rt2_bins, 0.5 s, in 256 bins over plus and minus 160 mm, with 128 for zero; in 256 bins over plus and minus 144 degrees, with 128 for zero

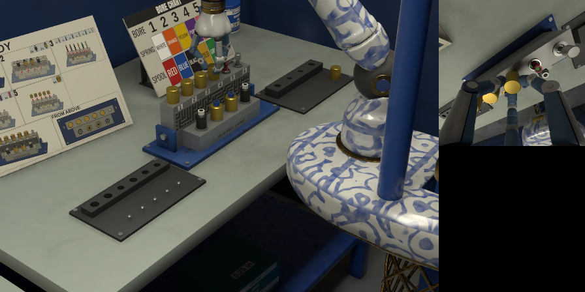R 523 -13 168, 1 1 -100, -90 -44 -1, 23, tips 0 -19 146, 18 10 146, -16 10 146. Base. Camera -531 1280 938, 54 -67 -52, -78 -62 -1

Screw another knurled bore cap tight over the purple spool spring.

0 128 128 128 128 128 91 240 128 128 128 128 128 128 127 127 129 128 128 128
